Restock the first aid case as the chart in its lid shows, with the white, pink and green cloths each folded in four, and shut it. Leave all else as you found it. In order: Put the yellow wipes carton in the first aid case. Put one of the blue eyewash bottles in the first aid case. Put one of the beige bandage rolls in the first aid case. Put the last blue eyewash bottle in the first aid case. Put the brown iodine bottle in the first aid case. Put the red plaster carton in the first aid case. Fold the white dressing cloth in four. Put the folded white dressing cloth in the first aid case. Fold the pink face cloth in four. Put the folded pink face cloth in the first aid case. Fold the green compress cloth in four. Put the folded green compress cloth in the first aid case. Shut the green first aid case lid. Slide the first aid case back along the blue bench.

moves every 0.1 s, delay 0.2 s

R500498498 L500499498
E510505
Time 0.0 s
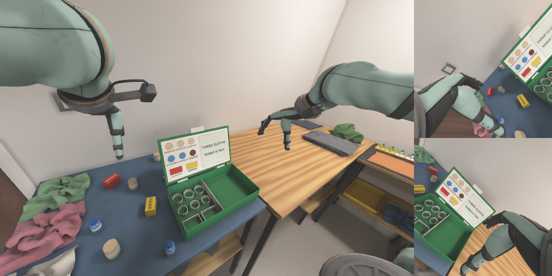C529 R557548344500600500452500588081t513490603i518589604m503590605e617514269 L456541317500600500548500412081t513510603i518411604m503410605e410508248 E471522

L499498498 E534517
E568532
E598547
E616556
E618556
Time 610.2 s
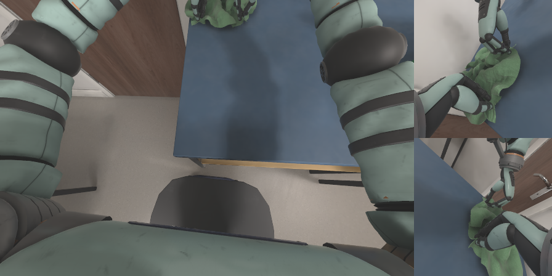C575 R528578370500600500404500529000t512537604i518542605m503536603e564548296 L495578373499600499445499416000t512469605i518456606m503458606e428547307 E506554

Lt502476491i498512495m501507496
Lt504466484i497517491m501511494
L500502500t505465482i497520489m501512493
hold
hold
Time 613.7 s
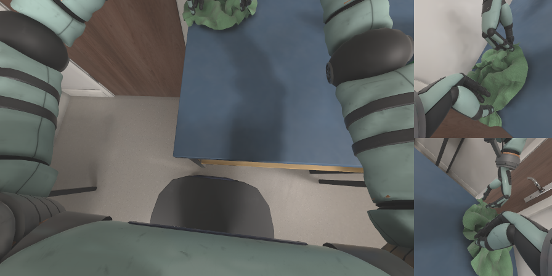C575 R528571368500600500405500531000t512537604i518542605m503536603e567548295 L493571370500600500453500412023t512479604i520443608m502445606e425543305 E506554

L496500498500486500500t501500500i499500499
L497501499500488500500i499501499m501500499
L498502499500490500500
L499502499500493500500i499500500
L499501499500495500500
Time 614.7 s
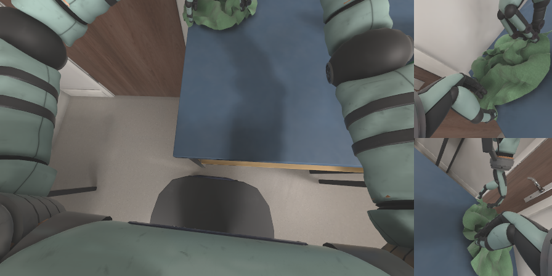C575 R528571368500600500405500531000t512537604i518542605m503536603e567548295 L490575370500600499485499401034t512484604i517437605m504438605e425543306 E506554

L500504498
hold
hold
hold
L500499499
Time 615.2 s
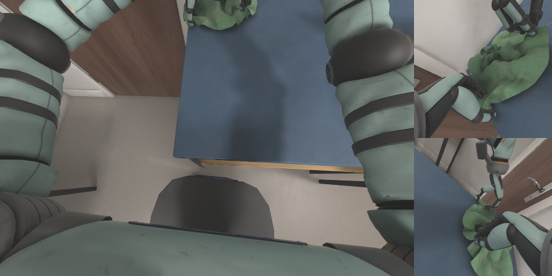C575 R528571368500600500405500531000t512537604i518542605m503536603e567548295 L490578370500600499485499401034t512484604i517437605m504438605e425544305 E506554

L500500499
hold
L500500499
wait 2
Lt500496500i500504500m500504500
Li500505500
Lt500496500m500504500
Lt500496500i500505500m500504500
Li500505500m500504500
L500501498t500496500m500504500
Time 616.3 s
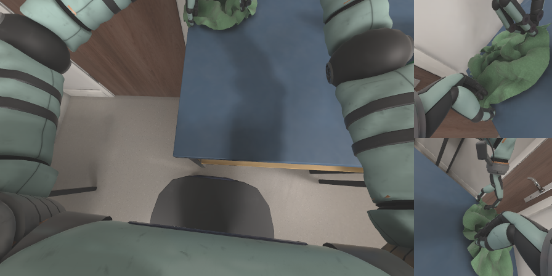C575 R528571368500600500405500531000t512537604i518542605m503536603e567548295 L490578370500600500485500401027t512481604i517441605m504441605e425544306 E506554

Lt500496500i500505500m500504500
Lt500496500i500505500m500504500
Lt500496500m500504500
Lt500496500i500505500m500504500
Lt500496500i500505500m500504500
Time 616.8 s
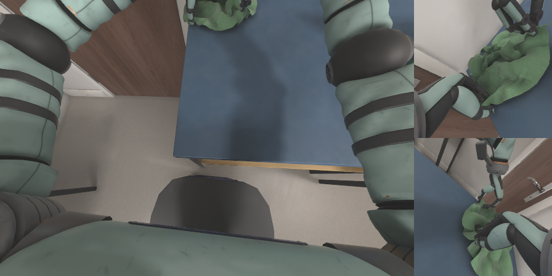C575 R528571368500600500405500531000t512537604i518542605m503536603e567548295 L490578370500600500485500401017t513476604i517447605m504447605e425545306 E506554

Lt500496500i500505500m500504500
Lt500495500i500505500m500505500
Lt500495500i500505500m500505500
Lt500495500i500505500m500505500
L500501499t500494500i500506499m500505500
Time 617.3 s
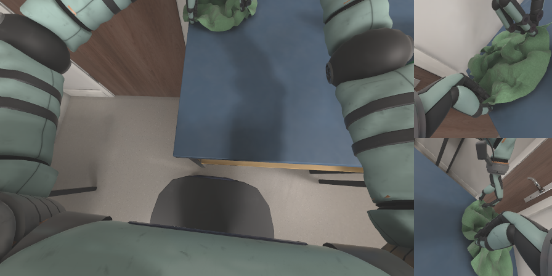C575 R528571368500600500405500531000t512537604i518542605m503536603e567548295 L490578370500600500485500401006t513472605i517454605m504453605e425545306 E506554

Lt500493500i500502500m500505500
L500501499t500498499m500506499
Lt501486496i499509497m500504498
L500501499t502474490i498517493m500508496
Lt504465483i497523488m501510494
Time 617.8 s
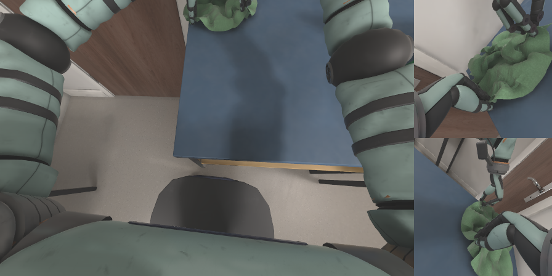C575 R528571368500600500405500531000t512537604i518542605m503536603e567548296 L490578371500600499485499401001t513470606i518456606m504458606e425544306 E506554

Lt504465482
hold
hold
Lm503510494
hold
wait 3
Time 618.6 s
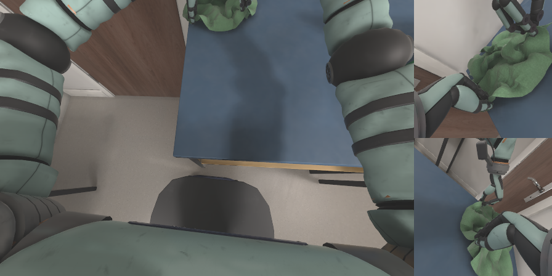C575 R528571368500600500405500531000t512537604i518542605m503536603e567548295 L490578370500600499485499401000t513469606i519458606m502459605e425544306 E506554

hold
R501496497500501500500 L501495498
R503493495500502500500 L501490498
R504490493500502500500 L501484497501501500500
R505487491500503500500 L502479495
R506486488500504500500 L503478493501502500500
R508487486500506500500 L504479491501503500500
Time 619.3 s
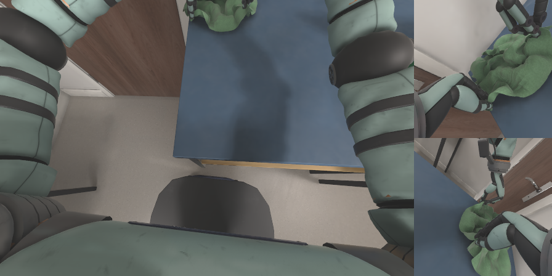C575 R529568366500600500406500534000t512537604i518542605m503536603e569549295 L491573370500600500484500401000t512468605i519458605m502461605e425542305 E506554

R509487485500507501500 L505480489501503500500
R509487483500507501500 L505481487501504500500
R510487481500508501500 L506482484501504500500
R511488480501508501500 L507483482501503500500
R510490481500507501500 L507486482501503500500
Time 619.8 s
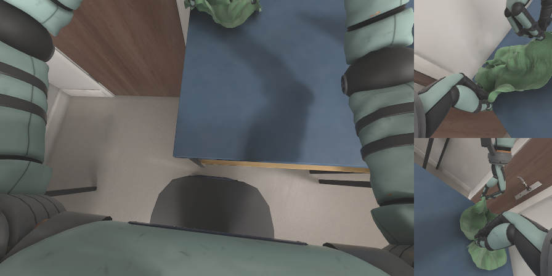C575 R534561359499600501411499545000t512537604i518542605m503536603e578554292 L493563364500600502478502402000t512468605i519458605m502461605e424537306 E506554

R509491483500505501500 L506490485501503500500
R506493487500504501500 L504493488
R504495491499503501500 L503495491500501500500
R502497495
L500498498
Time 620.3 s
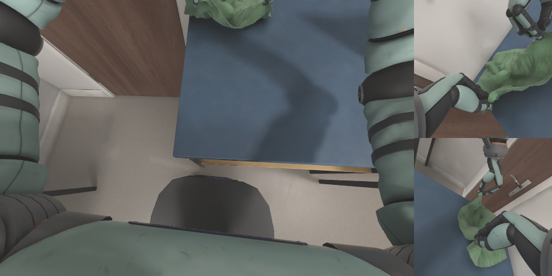C575 R538557351498600502417497555000t512537604i518542605m503536603e588557288 L496557357500600504474504404000t512468605i519458605m502461605e423534305 E506554

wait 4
R500498499
R499498500
R499498500
hold
hold
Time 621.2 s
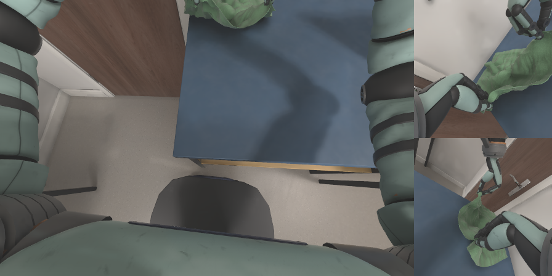C575 R538557350497600501417497555000t512537604i518542605m503536603e589557288 L496557356500600504473504404000t512468605i519458605m502461605e423534305 E506554

R500497499501500500500
R500492498e502492498 L500492498e502496499
R500485497e505479495 L500484497e502487496
R500478497501500500500e504468492 L500477496501500500500e503479492
R500474496e501464491 L500474496e504476491
R500470497e499462491 L500471498e505475491
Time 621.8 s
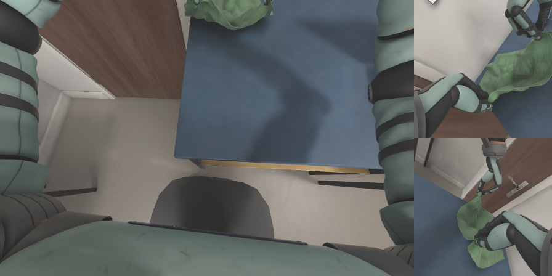C574 R539556352497600502417497555000t512537604i518542605m503536603e591556289 L497556358500600504473504404000t512468605i519458605m502461605e423534306 E506554

R500475499e496467493 L499476499e505478492
R500480500e495472493 L500480500e504481492
R500481500e494474493 L500481500e505482492
R500480499e493474493 L500480499501500499500e505481492
R500479498e493474493 L500479498e505480492
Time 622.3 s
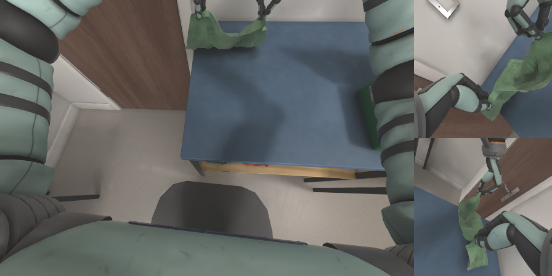C570 R540558360497600503417496555000t512537604i518542605m503536603e592552293 L498559366500600504473504404000t512468605i519458605m502461605e426536310 E506554

R500480499e492474494 L499480499500500500500e506481493
R500482499e491475495 L500481499e507482493
R500480500e491474495 L500481500e507482493
R500480500e491474495 L500480500e507482493
R499481499e490475495 L500482499e507484494
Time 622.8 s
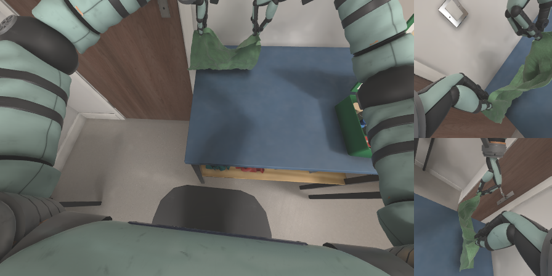C566 R541563369497600503417496555000t512537604i518542605m503536603e590552297 L499563375501600505473505404000t512468605i519458605m502461605e429539314 E506554

R499483499e490476495 L499483499500500500500e508485494
R500488499e490479496 L499488500e508487494
R500495500 L500494500500500500500e506495497
R500499500499500500500 L500499499
hold
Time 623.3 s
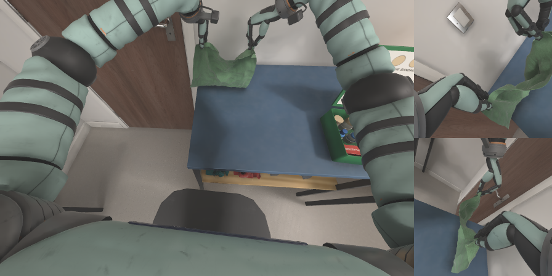C562 R542568376497600503417496555000t512537604i518542605m503536603e587553301 L499569382501600504473504404000t512468605i519458605m502461605e432543317 E506554

L500497500500500500500
hold
hold
R500497497
hold
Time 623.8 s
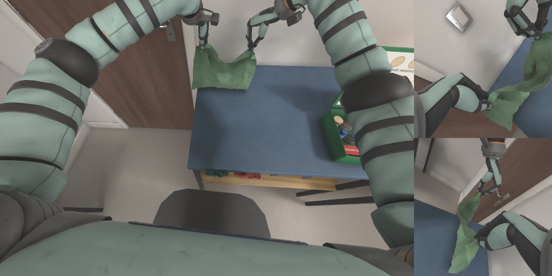C563 R541568376497600501417497555000t512537604i518542605m503536603e586551300 L499569382501600504473504404000t512468605i519458605m502461605e432543316 E506554

hold
hold
hold
hold
hold
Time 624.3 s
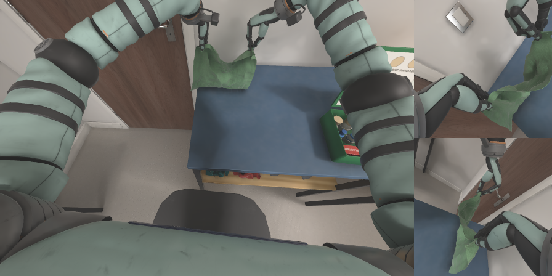C563 R541568376497600501417497555000t512537604i518542605m503536603e586552300 L499569382501600504473504404000t512468605i519458605m502461605e432543317 E506554

hold
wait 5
R503495498501502500500 L501495499
R507492499501503501500 L503492499501501500500
R512490499501503501500 L505489498
R516488499502504502500 L507487498502501499500
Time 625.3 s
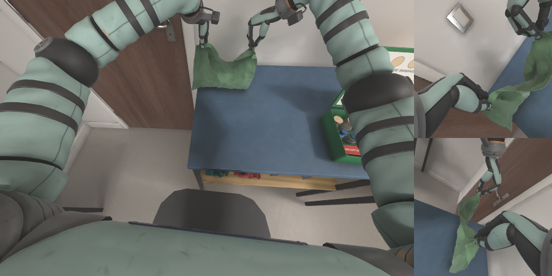C563 R542567376497600502418496557000t512537604i518542605m503536603e587551300 L500568382501600504473504404000t512468605i519458605m502461605e433542317 E506554

R518488499502505502500 L509487499503502499500t505467483
R519490499502505502500 L510489499503502499500
R520493500502505502500 L510492499502502499500
R521494500502504502500 L510494499502502499500
R521495500502504502500 L511496499503502499500
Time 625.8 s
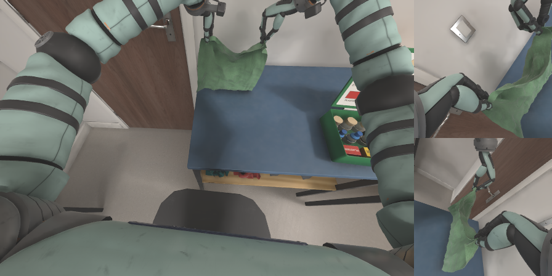C563 R552563377494600506423491563000t512537604i518542605m503536603e592551298 L504563382502600508470508405000t512467605i519458605m502461605e435540317 E506554

R520496499501504502500 L513497499503502499500
R518497499501503501500 L512497499502501499500
R515497499501502501500 L509497499502501499500
R510498499501502501500 L506498499
R506498499 L504498499
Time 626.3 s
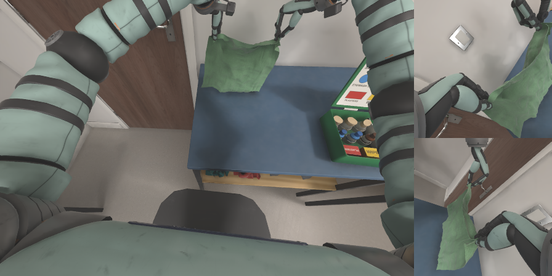C563 R562561377491599509428487568000t512537604i518542605m503536603e598551295 L511561383504599512467513406000t512467605i519458605m502461605e439540318 E506554

R503498499
L500498499
hold
hold
hold
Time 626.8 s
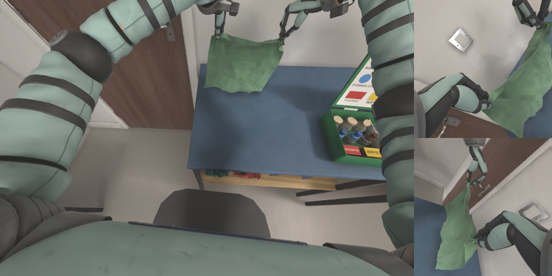C563 R565561377490599510429486569000t512537604i518542605m503536603e600552294 L513561383505599513467513407000t512467605i519458605m502461605e441540318 E506554

hold
hold
R498499498 L498498498
hold
hold
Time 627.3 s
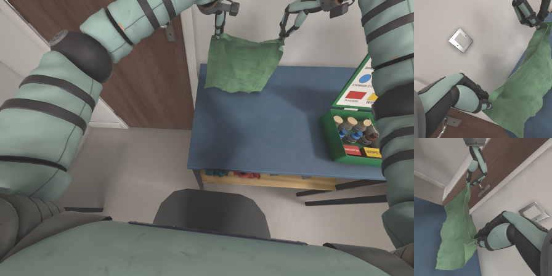C563 R565561377490599510429486569000t512537604i518542605m503536603e600552294 L513561383505599513467514407000t512467605i519458605m502461605e441540318 E506554

hold
hold
hold
hold
hold
hold
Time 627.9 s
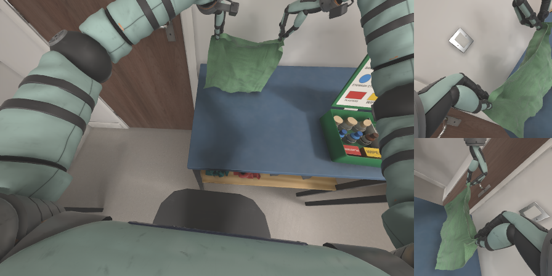C563 R565561377490599510429486569000t512537604i518542605m503536603e600552294 L513561383505599513467513407000t512467605i519458605m502461605e441540318 E506554

R499502495 L499503495500501500500
R499507490500499499500 L499508490
R498510486500498499500 L498512486499501500500
R498512482499498499500 L498513482498502501500
R498513477498498499500 L498513477
R497513474498497498500 L497514474498500501500
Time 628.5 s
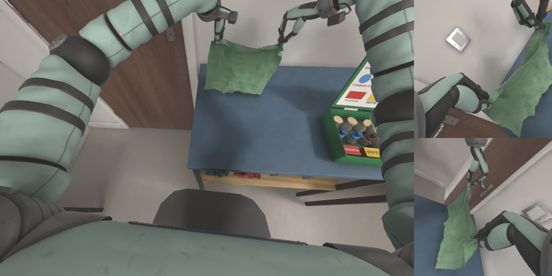C563 R565565374491599510428487568000t512537604i518542605m503536603e603555292 L513565379505599512465513407000t512467605i519458605m502461605e439542317 E506554

R497513473498497498500 L496514473497500501500
R496514473498498499500 L496514473497500501500
R496514474498498499500 L497514474497500501500
R497515474498497498500 L497515474497500501500
R497516474498497498500 L497515475497500501500
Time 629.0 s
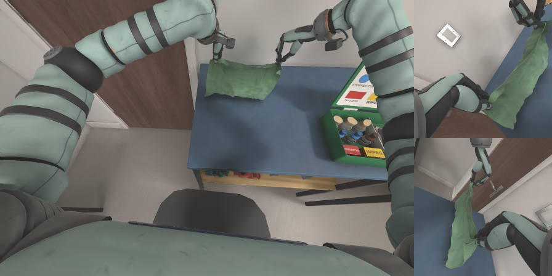C562 R563573361494600506424491565000t512537604i518542605m503536603e611562284 L511573366503600509464509407000t512467605i519458605m502461605e432547317 E506554

R497516475498498498500 L497516475
R497516476498498498500 L497516475498500500500
R497516476498498499500 L497516476498500501500
R497517476499498499500e505514486 L497517477498500501500
R497518477499498499500 L498518477
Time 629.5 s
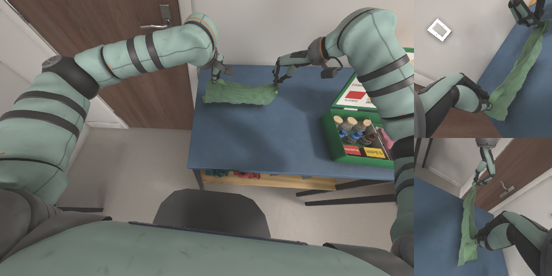C562 R562583347497600503421496562000t512537604i518542605m503536603e617567275 L510583353502600505464505407000t512467605i519458605m502461605e427551315 E506554

R497519477499498499500 L497519476498500500500
R497519477499498499500 L497518477
R497519477499498499500t505527485 L497519478498500501500
R497519478499498499500 L498519478
R497519478499498500500 L498520477
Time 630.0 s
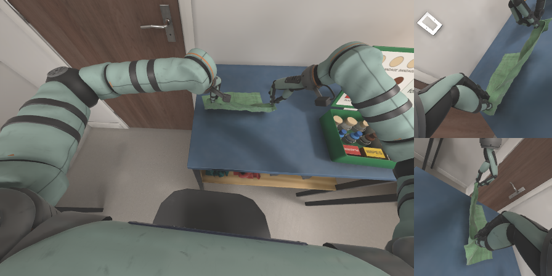C562 R561594335499600502419498559000t512537604i518542605m503536603e621574266 L509594340501600502464502407000t512467605i519458605m502461605e425556314 E506554

R497519478499498500500 L497519478
R497520479 L497520478
R498520479500499499500e499515482 L497521479499501500500
R497521479500498500500 L497521479
R497521480500498500500 L498521479
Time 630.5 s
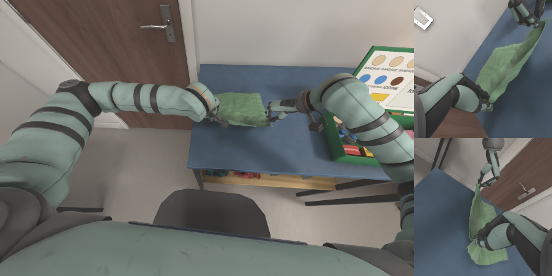C562 R560605323500600501417499556000t512537604i518542605m503537603e623580256 L507606329500600501464501407000t512467605i519458605m502461605e424563312 E506554

R497521480499498500500 L498521480
R498521481499498500500 L497521481
R498519483500498499500 L498518484
R498515486500498499500 L498515487
R498510490500498500500 L498511490
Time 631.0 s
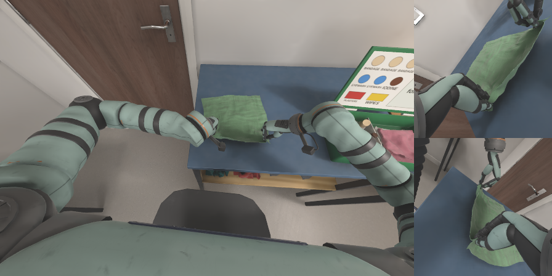C562 R559618313500600500415500553000t511537604i518541605m503537603e623588245 L506618318500600500464500407000t512467605i519458605m502461605e424573309 E506554

R499506494 L499507493
R499503497 L499503496
hold
hold
hold
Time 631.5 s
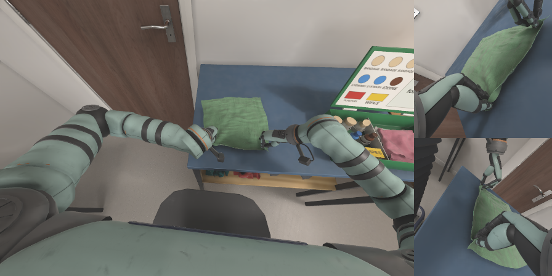C562 R558624308500600500414500551000t511537604i518541605m503537603e622590240 L506624314500600500464500407000t512467605i519458605m502461605e424578307 E506554

hold
hold
L499499500
R500498500
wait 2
L500499499
Ri497481490 Lt505468484
R500499498t504517491i499490495m500501499 L499499497t503477489i497513493m501502497
R501499497t502498499i500506500m499512502 L498499496t501497497i499497499m500491500
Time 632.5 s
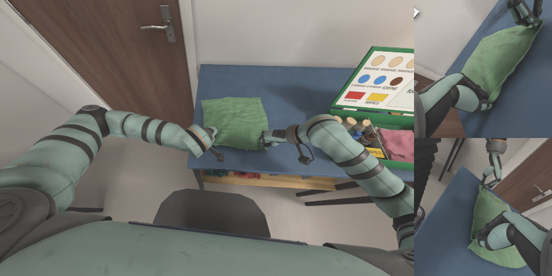C562 R558624308500600500414500551000t511537604i518541605m503537603e622590241 L506624314500600500464500407000t512467605i519458605m502461605e424578307 E506554

R502499497t501484501i500515501m499517503 L498498494t501511499i499485500m500486500
R502498497t501479502i499517500m500518503 L498498493t501515500i498484500m501484501
R502498496t501479502i498515499m501514501 L498498493t501516501i498484500m501486501
R502498496t500491500i498506499m501507500 L497498493t500508501i499493500m501493501
R502497496t500498500i499501500 L497497493t500502500i500498500
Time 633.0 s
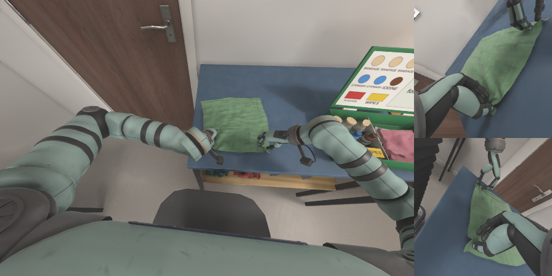C562 R559624307500600500414500551018t513524604i519555606m503554605e623590239 L505624311500600500464500407018t513476604i518445605m503446605e424579306 E506554

R502495497t500502500 L498495493i500501500
R502493497 L498494494
R502492497e501499499 L498492495
R501490498 L498489497
R499487499 L499487498e502491505
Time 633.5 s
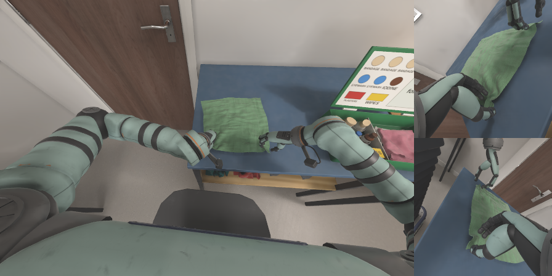C562 R561622306500600500414500551026t513520605i518559605m503558605e624588238 L504623308500600500464500407027t513481604i518441605m503441606e423579306 E506554

R498483500 L500484501
R498482501 L500483502
R498488500 L500488501
L500495500
R499498499
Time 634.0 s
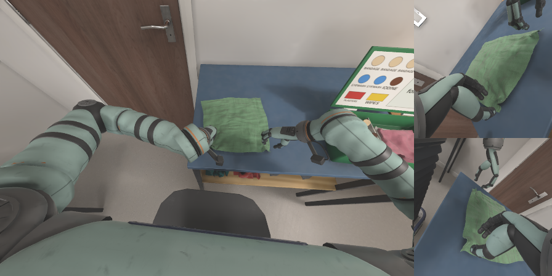C562 R561615306500600500414500551026t513520605i518559605m503558605e626585240 L504615309500600500464500407027t513481604i518441605m503441606e424575308 E506554

hold
R500498500 L499498499501499500500
R500498503500503500500 L499498501500498500500
R500498507500507500500t500499500i500501500m500501500 L498497504500497500500
R501497511500511500500 L498497508500496500500
R502496514501514500500m500501500 L498497510500495500500t500501500i500499500m500499500
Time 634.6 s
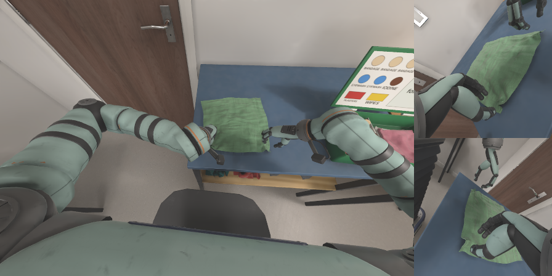C562 R561614307500600500415500553026t513520605i518559605m503558605e626584241 L505615309500600500465500406027t513481604i518441605m503441606e425574309 E506554

R502497515501515500500m500501500 L498497511500494500500
R502497516500516500500t500499500i500501500 L497497512501494500500
R502497517500517500500e493507510 L497497513501494500500
R502498517500518500500t500499500m500501500 L498498513500493500500t500501500i500499500m500499500
R502498517500518500500 L498498513500493500500
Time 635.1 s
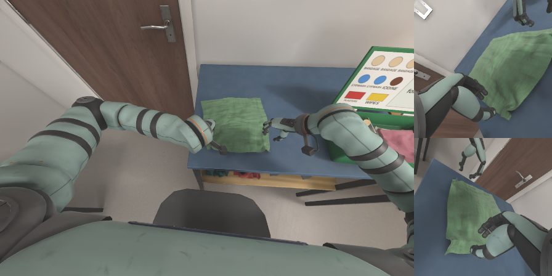C562 R562614315500600500432500573028t513519605i518560605m503560605e625585244 L504614315500600500474500403028t513481604i518440605m503440606e425573310 E506554

R501498517501517500500 L498498513500494500500
R502499516501517499500 L497499513500494500500
R502501516500517499500 L497501513501493500500
R501503516500517500500 L497503514501493500500
R501504516500517500500 L498505514500493500500
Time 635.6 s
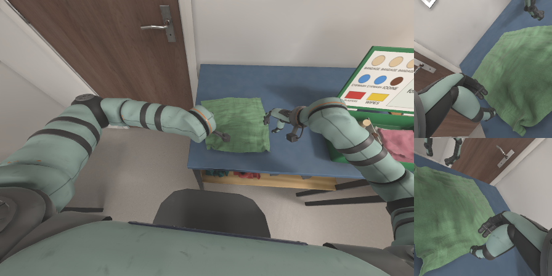C562 R564614325500600500460500592030t513518605i518560605m503561605e621588250 L503614323500600500487500401030t513482604i518439605m503439606e425571310 E506554

R502506516500517500500 L498506514500493500500
R502507516500517499500 L498507513500493500500
R501507513500515499500 L498507511500494499500
R500505510501512500500 L498506510500496499500
R500504507501508500500 L498504507500497500500
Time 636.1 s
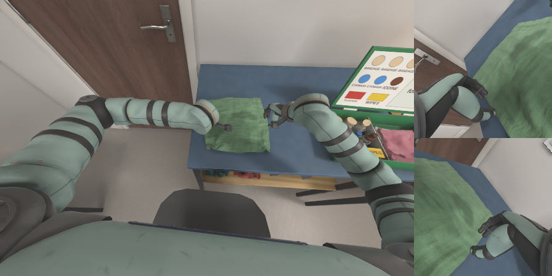C562 R565617334500600499492501600030t513518605i518560605m503561605e614592257 L502617331499600499500499400030t513482604i518439605m503439606e427573310 E506554

R500503504500505500500 L499502504501497500500
R500500502500503500500 L499501501
R500498500 L499500499500500500500
hold
L500498499
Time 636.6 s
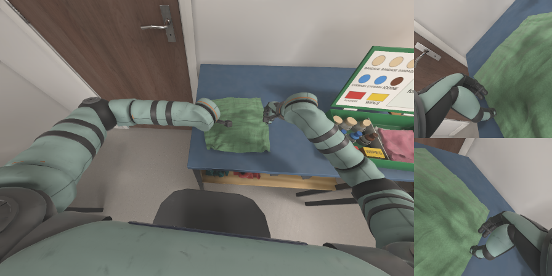C562 R566620338500600499506501600030t513518605i518560605m503561605e611595259 L502620335500600500506500400030t513482604i518439605m503439606e428574310 E506554

R499500499 L500499500
R500504500500501499500 L498503502500501500500
R500508500501502499500 L497508503500502500500
R500510501501502500500 L498510502
R500510501 L499510501
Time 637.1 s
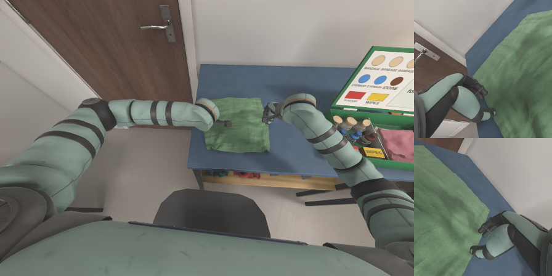C562 R566622338500600499507501600030t513518605i518560605m503561605e610595259 L501622336500600499505499400030t513482604i518439605m503439606e428574309 E506554

R499506500500501500500
L500501499500501500500
hold
hold
hold
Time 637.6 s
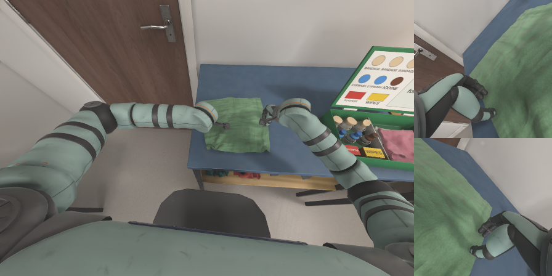C562 R566626339500600500510500600030t513518605i518560605m503561605e609597258 L501625336500600499503499400030t513482604i518439605m503439606e427576308 E506554

R500500499 L499500499
R500501499 L499501499
R499502499 L499501499
R499502499 L500501499
hold
Rt500499500 L500502499
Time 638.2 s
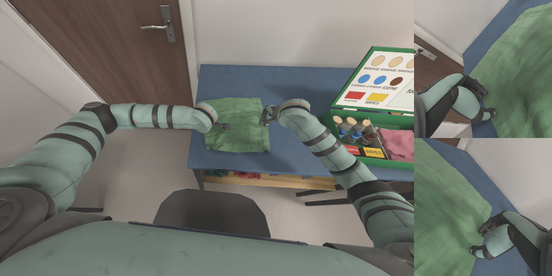C562 R566626339500600500510500600029t513519604i518560605m503561605e609597259 L501626337500600500503500400030t513482604i518439605m503440605e427577309 E506554

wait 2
Rt500504500i500495500m500495500 Lt500495500i500504500m500505500
R500503499 L500501499
R500502499i500495500m500495500 Li500504500m500505500
Rt500504500i500495500m500495500 Lt500496500i500504500m500505500
Rt500504500i500495500m500495500 Lt500496500i500504500m500505500
Rt500504500i500495500m500495500 Lt500496500i500504500m500505500
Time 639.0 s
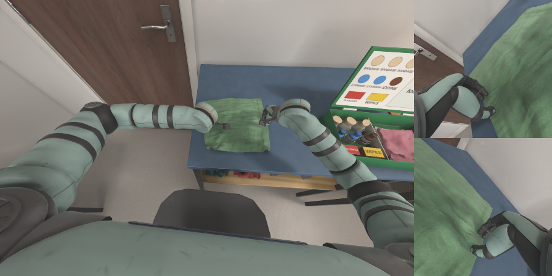C562 R566626339500600500510500600023t513521604i518556605m503556605e609597259 L501626337500600500503500400022t513478604i518443605m503444605e427577309 E506554

Rt500504500i500495500m500495500 Lt500496500i500504500m500505500
Rt500504500i500495500m500495500 Lt500495500i500504500m500505500
R499502499t500505500i500494500m500495500 Lt500495500i500505500m500505500
Rt500505500i500494500m500495500 L499502500t500495500i500505500m500505500
Rt500505500i500494500m500495500 Lt500494500i500505500m500505500
